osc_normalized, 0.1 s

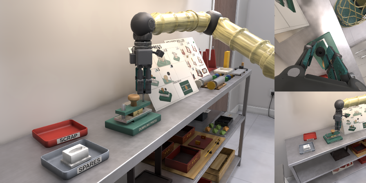R 643 -152 132, -1 0 -100, -39 92 0, 35. Camera 420 768 373, 25 -93 -26, -97 -26 -1

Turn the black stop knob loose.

[0.004, 0.002, 0.001, 0.001, 0.000, -0.327, 0.38]
